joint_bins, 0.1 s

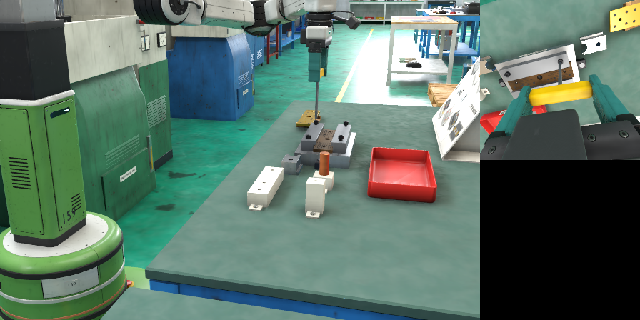R joints -70 80 76 113 -86 -107 141, 711 106 190, 0 0 -100, 4 100 0, 83. Torso joints 393. Base. Camera 911 -1238 398, -28 91 -31, 96 29 -1

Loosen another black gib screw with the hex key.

127 131 131 128 126 132 127 199 127 128 128 128
